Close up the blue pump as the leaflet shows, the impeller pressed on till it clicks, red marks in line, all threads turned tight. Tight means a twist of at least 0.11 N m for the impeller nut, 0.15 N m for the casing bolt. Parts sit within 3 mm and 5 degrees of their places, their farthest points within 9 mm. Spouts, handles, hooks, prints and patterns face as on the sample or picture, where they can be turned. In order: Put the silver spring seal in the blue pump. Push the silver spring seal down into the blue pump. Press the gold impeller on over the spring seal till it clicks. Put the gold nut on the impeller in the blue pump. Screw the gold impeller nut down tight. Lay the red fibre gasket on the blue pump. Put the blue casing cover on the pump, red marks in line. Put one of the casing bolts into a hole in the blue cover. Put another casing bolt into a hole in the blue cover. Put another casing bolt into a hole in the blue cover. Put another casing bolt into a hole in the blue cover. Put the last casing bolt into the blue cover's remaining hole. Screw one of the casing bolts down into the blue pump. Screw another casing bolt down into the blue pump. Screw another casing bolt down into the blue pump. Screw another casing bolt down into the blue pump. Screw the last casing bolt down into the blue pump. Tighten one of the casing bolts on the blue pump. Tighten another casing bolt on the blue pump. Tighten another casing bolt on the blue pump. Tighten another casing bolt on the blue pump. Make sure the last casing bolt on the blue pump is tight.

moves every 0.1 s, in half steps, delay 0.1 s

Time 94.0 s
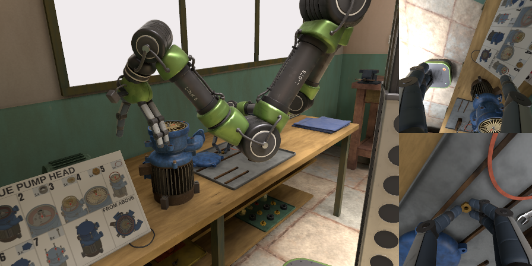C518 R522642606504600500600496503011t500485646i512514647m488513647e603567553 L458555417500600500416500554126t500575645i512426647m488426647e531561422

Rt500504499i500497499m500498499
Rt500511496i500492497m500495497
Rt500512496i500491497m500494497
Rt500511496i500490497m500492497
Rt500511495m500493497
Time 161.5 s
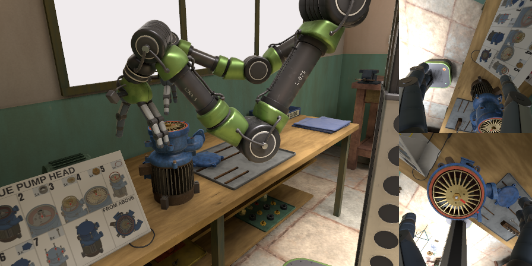C518 R469558512499600501505499600126t500404632i512595633m488594633e552531530 L457555417500600500416500554126t500575645i512426647m488426647e531561422

R561498632499530506500
R561500632499532509500
R562500631500536507500
R561502630500538504500
R560512627500538500500
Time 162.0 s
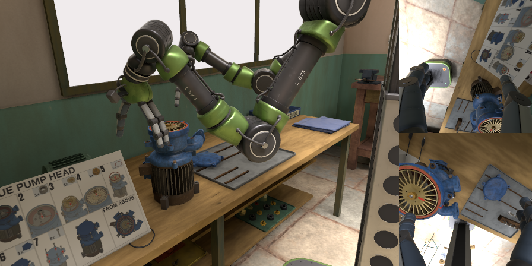C518 R481558539494600501528501596126t500404632i512595633m488594633e564545542 L457555417500600500416500554126t500575645i512426647m488426647e531561422

R556528625498540496500
R551556612498540492500
R543584597497542489500
R535608576498542492500
R530622561499542494500
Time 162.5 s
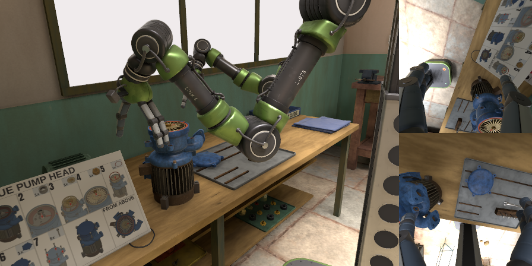C518 R490570561499600500554500584126t500404632i512595633m488594633e574552550 L457555417500600500416500554126t500575645i512426647m488426647e531561422

R526630549499540497500
R523634543500538500500
R520634540502536501500
R520634540502534501500
R519632538502530501500
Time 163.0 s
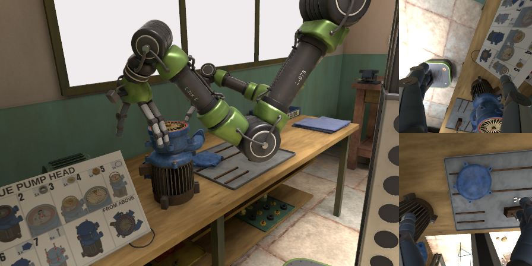C518 R494598570500600500575500566126t500404632i512595633m488594633e585560549 L457555417500600500416500554126t500575645i512426647m488426647e531561422

R519628538500528500500
R518614532502522501500
R515596528501516503500
R512570519501510503500
R510548514
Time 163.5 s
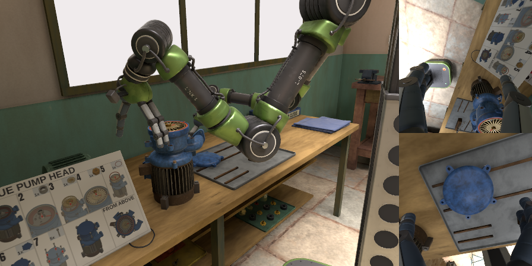C518 R497621577500600500584500554126t500404632i512595633m488594633e590563550 L457555417500600500416500554126t500575645i512426647m488426647e531561422

hold
R505510503
hold
R502500501
hold
hold
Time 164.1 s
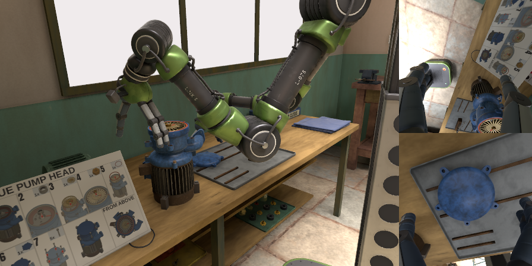C518 R497624578500600500584500554126t500404632i512595633m488594633e591563550 L457555417500600500416500554126t500575645i512426647m488426647e531561422

R502514501t500504502i500496502m500496502
R504532500
R504554500m500497502
R504568500t500502501i500497502m500497502
R504570500t500499500i500501500m500501500
R504564500t500500501i500500501m500501500
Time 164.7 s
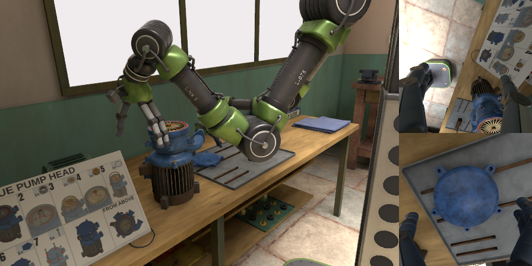C518 R498633578500600500584500554126t500408634i512591635m488590636e589562550 L457555417500600500416500554126t500575645i512426647m488426647e531561422

R504548500m500501500
R503534499t500501500i500499500
R503520499m500499500
hold
hold
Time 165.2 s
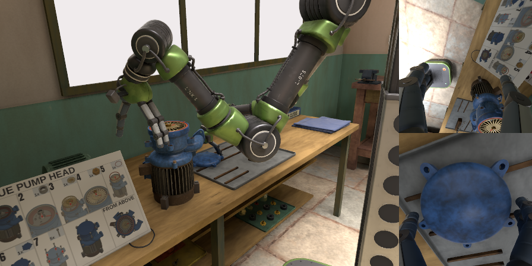C518 R498642578500600500584500554126t500408634i512591636m488591636e588561551 L457555417500600500416500554126t500575645i512426647m488426647e531561422

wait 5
R500498500
hold
hold
hold
Rt500503503i500497503m500497503
Rt500504503i500496503m500496503
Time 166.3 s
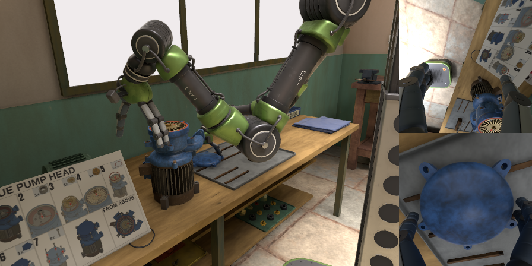C518 R498642578500600500584500554126t500409634i512590636m488590636e588561551 L457555417500600500416500554126t500575645i512426647m488426647e531561422

Ri500496503m500495503
Rt500504503i500495504m500494504
Rt500503503i500496503
Rt500503502i500495503m500502499
R503500499t500501500i500498501m500499500
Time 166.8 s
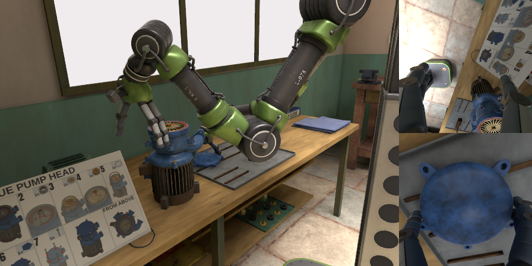C518 R498642578500600500584500554126t500413638i512585640m488587639e588561551 L458555417500600500416500554126t500575645i512426647m488426647e531561422

Rt500504502i500496502m500497502
Rt500508504i500493503m500493504
Rt500510505i500491504m500492504
hold
Rt500510505
R504500500
R508500505i500492504
R516502512
R527502521
R538502531
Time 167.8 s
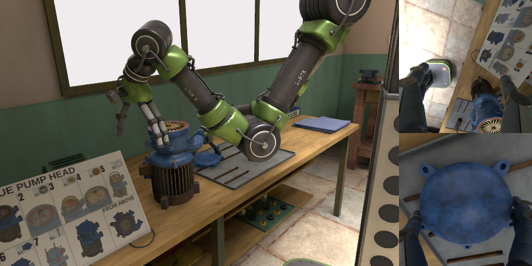C518 R498642578500600500584500554126t500414639i512584640m488584640e589561551 L457555417500600500416500554126t500575645i512426647m488426647e531561422

R545502537
R549502542
R550502545
R548502544
R548502544
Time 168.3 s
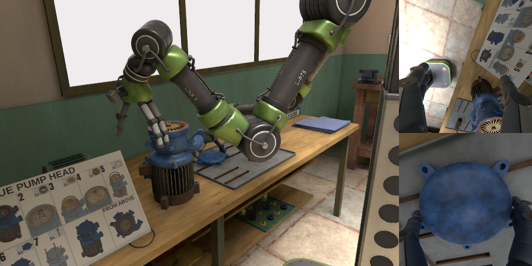C518 R506642586500600500584500554126t500414639i512583641m488584640e594564553 L457555417500600500416500554126t500575645i512426647m488426647e531561422

R549502542
R551502543
R549502542
R542502538
R536502529
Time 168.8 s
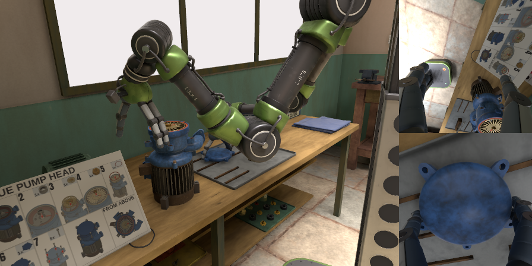C518 R515642594500600500584500554126t500414639i512583641m488584640e599565554 L457555417500600500416500554126t500575645i512426647m488426647e531561422

R523502519
hold
R508502505
hold
hold
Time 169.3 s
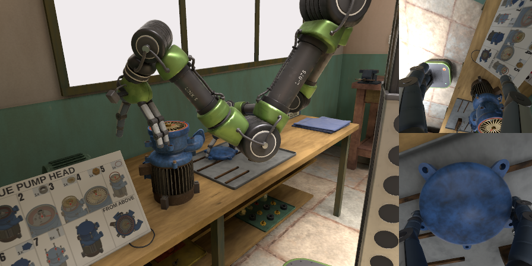C518 R519642597500600500584500554126t500414639i512584641m488584640e600566555 L457555417500600500416500554126t500575645i512426647m488426647e531561422

hold
R502500501
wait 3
Rt500507503i500496502m500497501
Rt500501500i500499500m500499500
Rt500498499i500501499m500501499
Rt500497498i500502498m500502498
R501498498t500496498i500503498m500504498
Rt500495496i500506496m500505497
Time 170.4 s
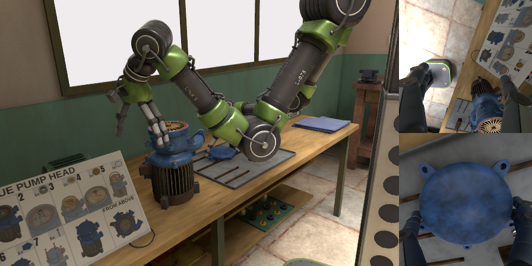C518 R519642597500600500584500554126t500412637i512586639m488586638e600566555 L457555417500600500416500554126t500575645i512426647m488426647e531561422

Rt500496497
Rm500503498
hold
Ri500501499m500502499
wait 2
R502494501
R504484500
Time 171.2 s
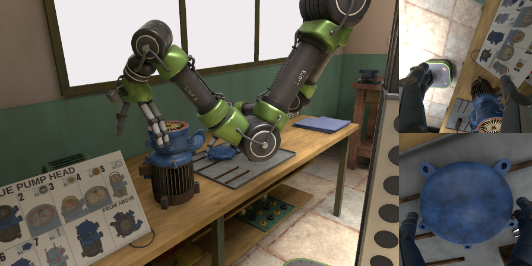C518 R518642597500600500584500554126t500407634i512592635m488592635e600566555 L457555417500600500416500554126t500575645i512426647m488426647e531561422

R504470500
R504454500
R503442499
R503440499
R503446499
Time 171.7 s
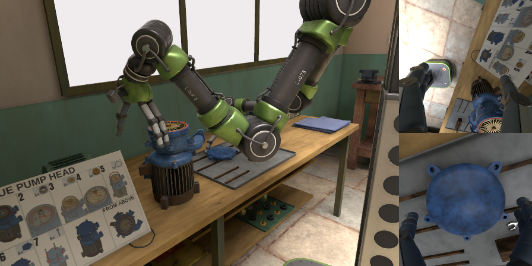C518 R519634597499600500584500554126t500407634i512592635m488592635e602567554 L458555417500600500416500554126t500575645i512426647m488426647e531561422

R503458499
R502470501
hold
hold
hold
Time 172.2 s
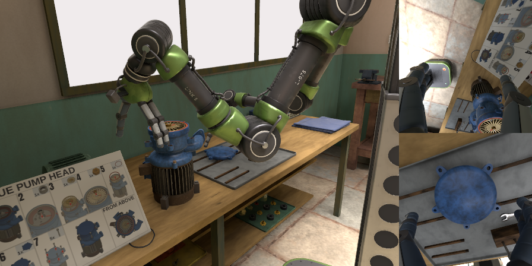C518 R519627597500600500584500554126t500407634i512592635m488592635e602567553 L457555417500600500416500554126t500575645i512426647m488426647e531561422

hold
B501498500
B506488499
B513476499
B517470499
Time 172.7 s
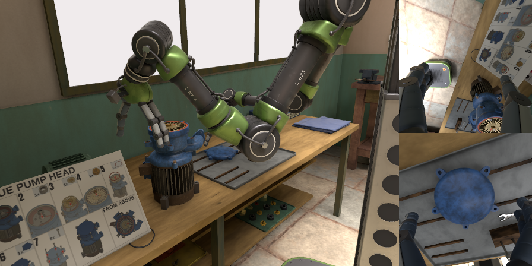C518 R519626601500600501585500553126t500407634i512592635m488592635e602567559 L457555421500600501416500554126t500575645i512426647m488426647e531561427

B515474499
B508486499
hold
hold
R501488484
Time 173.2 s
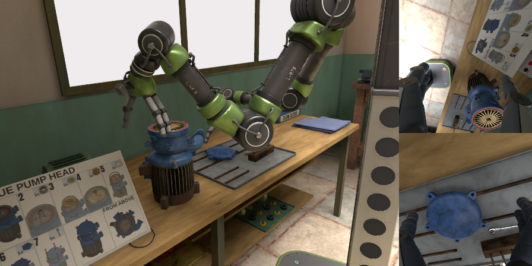C518 R519627611500600500585500553126t500407634i512592635m488592635e603567567 L457554432500600500416500555126t500575645i512426647m488426647e531561435

hold
hold
hold
hold
hold
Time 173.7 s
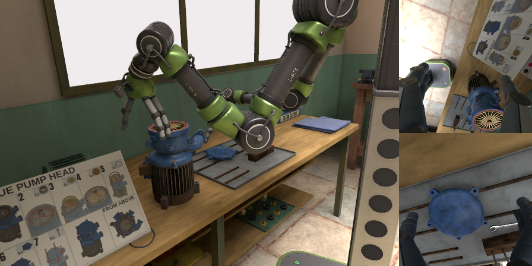C518 R519628611500600500585500553126t500407634i512592635m488592635e602567567 L457554432500600500416500555126t500575645i512426647m488426647e531561435

hold
hold
hold
hold
R506498501t500503503i500497503m500498501 L509498520t500497500i500504500m500504500
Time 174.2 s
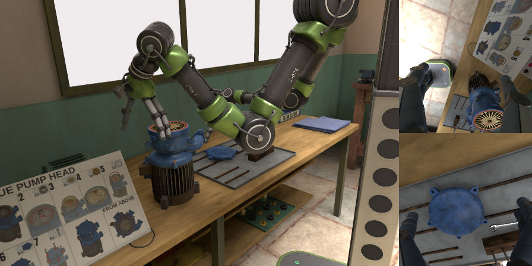C518 R519627611500600500585500553126t500407634i512592635m488592635e602567567 L457555431500600500416500555126t500575645i512426647m488426647e531561435

R511494502499498502500t500512508i500489508m500490507 L518500539500502500500t500488500i500512500m500512500
R514492500t500513508i500488508m500489507 L531500571503508499500t500488500i500512500m500512500
R515490502497498501500t500513508i500487508m500487508 L540502598506514499500t500489500i500511500m500511500
R512492503496496502500t500511505i500488506m500488507 L546502618506518499500t500489500i500511500m500511500
R510494504493494503500t500509503i500489504m500489505 L551504631508522498500t500489500i500511500m500511500
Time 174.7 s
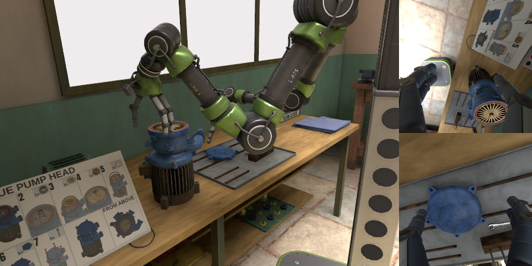C518 R521626611499600499584501554126t500423644i512578644m488579644e604567566 L463555445500600502420499560102t500560646i512442647m488442647e534563441

R508496503492490505500t500510502i500490502m500490503 L553502634508524498500t500489500i500511500m500511500
R506496501491488506500t500514501i500488501m500489501 L555502635511526497500t500489500i500511500m500511500
R504496500490488508500t500513500i500487500m500487500 L553502634511528497500t500489500i500511500m500511500
R504496500490488508500t500511500i500488500m500488500 L553504634511530497500t500489500i500511500m500511500
R504498500489486507500t500511500i500488500m500488500 L553504634513532499500t500489500i500512500m500512500
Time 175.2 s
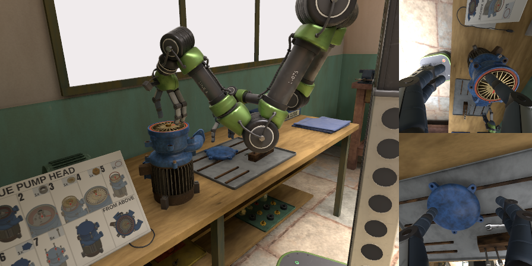C518 R522625611495600493579509560102t500441646i512559647m488560647e603567568 L473556473503600508432496573068t500543646i512458647m488458647e540566450

R506498501489486507500t500512500i500488500m500488500 L553504634514534500500t500497500i500503500m500503500
R506498501489486507500t500511500i500488500m500488500 L553504634514536500500t500485497i500512498m500512498
R506496501489486510500t500511500i500488500m500488500 L554504633514536500500t500498500i500501500m500501500
R504496500489486510500t500511500i500488500m500488500 L554504633516536501500t500486497i500511498m500511498
R506496499489486510500t500512500i500488500m500488500 L554504633516536501500t500503501i500499501m500499501
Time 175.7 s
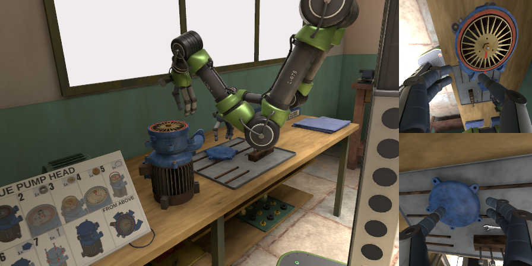C518 R523625611491598484572518567068t500457646i512542647m488543647e602565572 L483557502506599515452489587047t500532645i512468646m488468646e544567458

R504498500490486508500t500503500i500497500m500497500 L551506633518538502500
R504498500490486508500t500514497i500489498m500489498 L551512633517538503500t500506501i500496501m500496501
R504498500489486510500t500502500i500499500m500499500 L551522631517538503500
R504496500491486511500t500514498i500490499m500489499 L551534626518536504500
R504496500491486511500t500497501i500501501m500500501 L550550621518536504500
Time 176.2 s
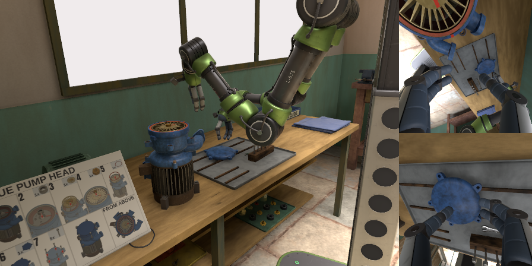C518 R523625611486596476564527572047t500469645i512532646m488533646e601563575 L493560529509597524478478595050t500534645i512467647m488467647e548567465

R504496500491486511500 L547566617517534506500
R504496500491486511500 L544582607517534506500
R504498498491488511500m500501500 L539592600517534506500
R503498499492488509500 L536600593517532506500
R503498499492488509500 L534604589516530508500
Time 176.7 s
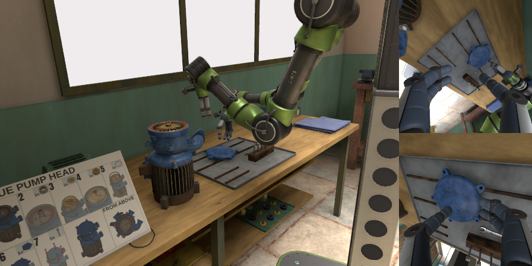C518 R524625611482593468554537576050t500466645i512533647m488533647e600561579 L502577553513594532502467594051t500534645i512467647m488467647e554569467

R504496500492488509500 L535608588516528508500
R506498499493490507500 L535608588516526508500
R506496499495492508500 L535608588514524508500
R506496499496492507500 L531608586514522508500
R506496499496494507500 L528610579512520507500
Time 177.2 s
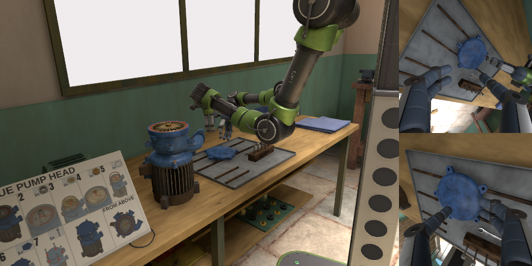C518 R524624612479590462546543577050t500466645i512533647m488533647e599559582 L509599572515591539522459588051t500534645i512467647m488467647e556568471

R506496499497494505500 L526610568510518506500
R507494500 L518604547508512505500
R510492499 L508594524
R511492497 L503572507503502502500
R511492497 L501552498
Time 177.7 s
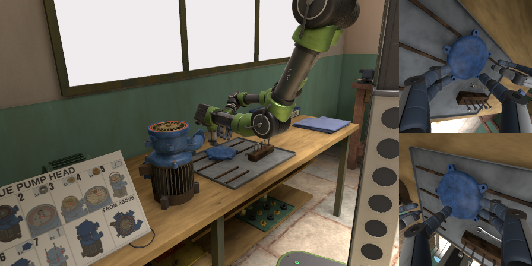C518 R526624612478589461543545578050t500466645i512533647m488533647e599559583 L513619582516589542530455584051t500534645i512467647m488467647e554566477

L499528497
L499512497
R502498497
hold
hold
hold
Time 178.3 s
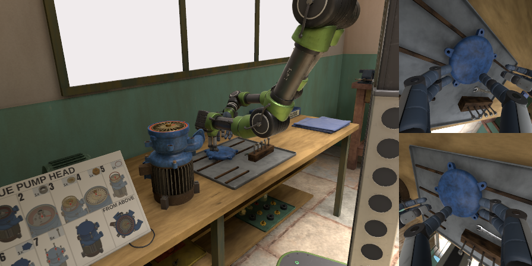C518 R527623612478589460543545578050t500466645i512533647m488533647e600560582 L513623582516589542530455584051t500534645i512467647m488467647e553566477

hold
R500496496 L499498497
L498498496
hold
R500498496
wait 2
R500510496 L503510499
R500524496 L503524502
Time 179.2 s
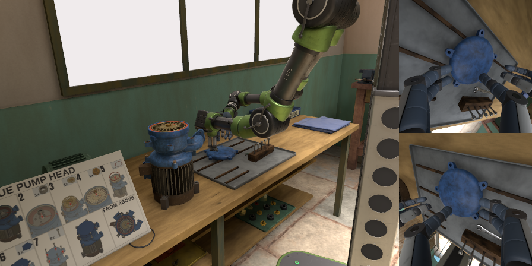C518 R526623611478589460543545578050t500466645i512533647m488533647e600560582 L512623581516589542530455584051t500534645i512467647m488467647e553566477

R499538494 L505540503
R500546496 L505548503
R500550496 L503550502
R502546497 L501548498
R502538497 L501538498
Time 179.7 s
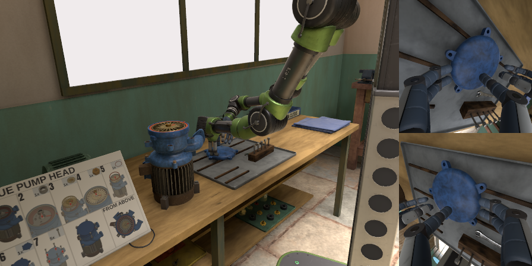C518 R526632611478589460543546578050t500466645i512533647m488533647e597557585 L513632582516589542530455584051t500534645i512467647m488467647e551564480

R502528497 L500528496
L502516497
hold
hold
hold
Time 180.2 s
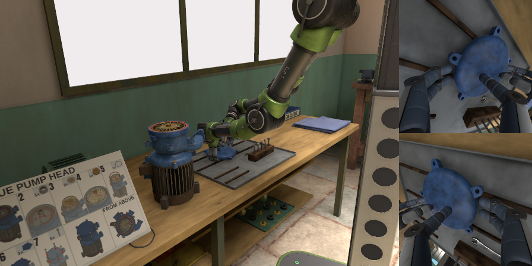C518 R526636611478589460543545578050t500466645i512533647m488533647e596556587 L513637582516589542530455584051t500534645i512467647m488467647e550563481

R500498493 L502498501
R497498489 L503498507
R495498485 L505498510
R493498484 L507498511
R493498484 L509498513
R494498482 L509498513500502500500
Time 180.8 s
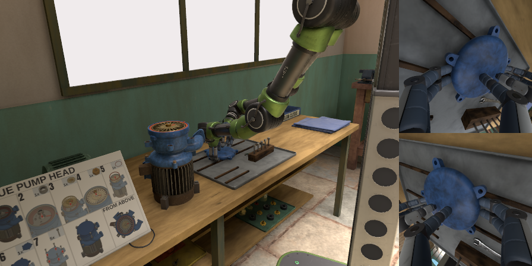C518 R525636609478589461543545578051t500466645i512534647m488534647e596557585 L514637584515589542530455584052t500534645i512466647m488466647e550562483

R494498480 L510500514m500502500
R494500480i500496500m500496500 L510500514i500504499m500504500
R494502482497500501500m500493500 L510502511m500507500
Ri500491500m500491500 L509502508503500499500i500508499m500509500
Ri500489499m500488500 Li500510499m500511500
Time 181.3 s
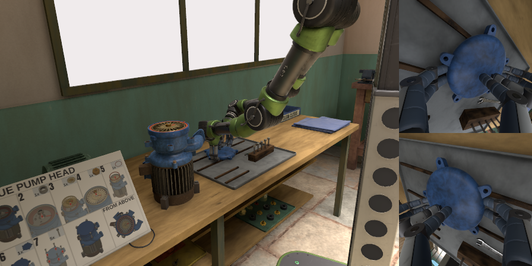C518 R525636608478590462544544578057t500466645i512540647m488541647e596558584 L514636586515590541531456584058t500534645i512460647m488460646e549562484

Ri500488499m500487499 Li500512499m500513500
Ri500486499m500485499 Li500513499m500514500
Ri500485499m500484499 L507502507i500514499m500515500
Ri500484499m500483499 Li500515499m500516499
Ri500483498m500482498 Li500516499m500517499
R498502485i500483498m500481498 Li500517499m500518499
Ri500482498m500480498 Li500518498m500519499
Ri500481497m500479498 Li500518498m500520499
Ri500480497m500478497 Li500519498m500520499
Ri500479497m500478497 Lm500521498
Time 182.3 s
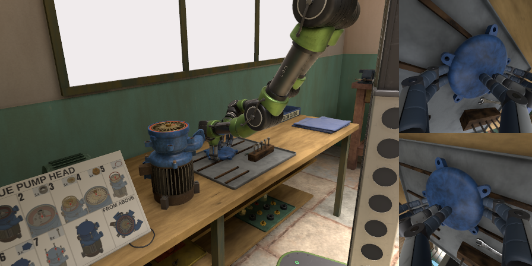C518 R525636608478590462544544578055t500466645i512538647m488538647e596558584 L514636585515590540531457585054t500534645i512464647m488463647e549562484

R496494483i500479497m500477497 L511492509i500519497m500521498
R497484482i500478496m500476496 L510482511i500519497m500521498
R497474482i500477496m500475496 L510472511i500520496m500522497
R497466482i500476495m500474495 L510462511
R497466482i500476495m500473495 L511458509i500522496m500524496
R497470482i500475495m500473494 L510462511i500523495m500525495
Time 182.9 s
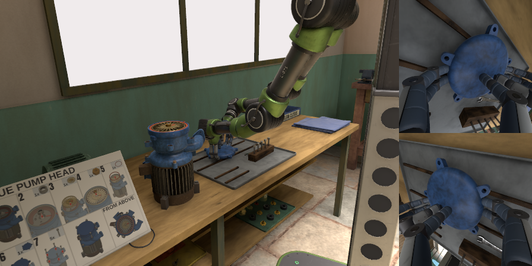C518 R525632609478590462544544578054t500466645i512536647m488537647e598560582 L514633585515590540531457585055t500534645i512463647m488462648e551563482

R497480482m500473494 L509470513m500526495
Ri500475495m500472494 Li500524494m500527494
Ri500475494 Li500525494
Rm500472493 Lm500528493
Ri500475494 Li500526494m500528493
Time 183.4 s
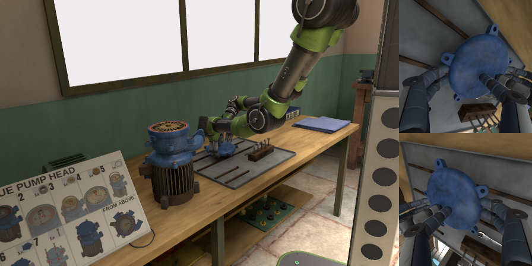C518 R525630609478590462544544578052t500466645i512535647m488535647e599560581 L514631585515590540531457585054t500534645i512463647m488463647e551564481

Rm500472493 Li500526493m500529492
Ri500475494m500472493 Li500526493
R495496478 L509484513i500527493m500529492
R495488478m500472493e494490499 L508478514m500529492e496486510
R495476478m500471493e494476499 L508466514m500529492e496472510
